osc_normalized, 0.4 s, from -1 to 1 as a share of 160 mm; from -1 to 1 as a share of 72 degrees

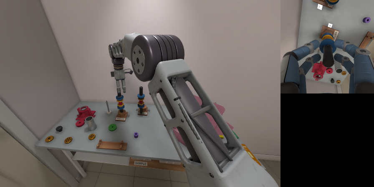R 895 386 1028, -1 -1 -100, -94 -34 1, 31, tips 18 -24 146, 18 23 146, -18 23 146, -18 -24 147. Base. Camera 317 198 1360, 85 8 -52, 9 -100 0

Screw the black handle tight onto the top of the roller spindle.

[0.004, 0.003, -0.002, 0.001, -0.001, -0.006, 0.60, 0.000, 0.029, 0.000, 0.000, -0.024, 0.000, 0.000, -0.018, 0.000, 0.000, 0.027, 0.000, 0.000, 0.000, 0.000]
